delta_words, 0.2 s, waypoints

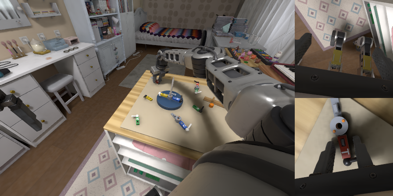R 68 415 663, -12 96 26, 90 0 43, 33. L -308 214 114, 0 100 0, 82 0 57, 110. Base. Head -34 41. Camera 442, 0 66 75, 100 0 0

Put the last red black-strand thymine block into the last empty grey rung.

R left 1 up 1 tipaway 0 L right 0 B500500500 E501500
